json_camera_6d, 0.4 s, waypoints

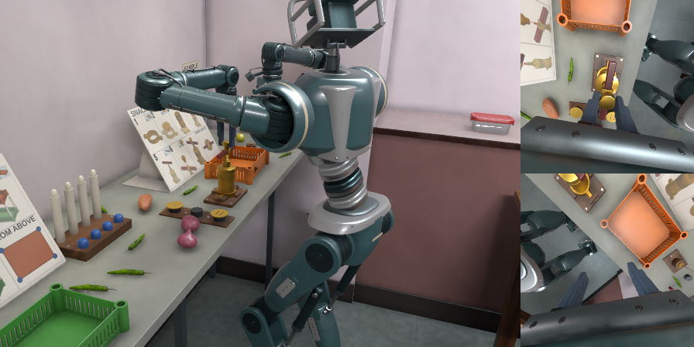R 37 -206 1636, -3 93 36, -64 -30 71, 70. L -106 -99 1498, -2 93 36, 91 16 -37, 27. Base. Camera 642, 3 -93 -36
{"right": {"position": [0.037, -0.206, 1.636], "rotation": [-0.769, 0.211, -0.604, -0.639, -0.295, 0.711], "gripper": 0.070}, "left": {"position": [-0.106, -0.099, 1.498], "rotation": [0.403, -0.322, 0.857, 0.915, 0.164, -0.369], "gripper": 0.027}, "base": [0.000, 0.000, 0.000]}

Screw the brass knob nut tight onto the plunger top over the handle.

{"right": {"position": [0.037, -0.206, 1.636], "rotation": [-0.769, 0.211, -0.604, -0.639, -0.295, 0.711], "gripper": 0.070}, "left": {"position": [-0.106, -0.099, 1.498], "rotation": [0.411, -0.326, 0.851, 0.912, 0.161, -0.378], "gripper": 0.041}, "base": [0.000, 0.000, 0.000]}
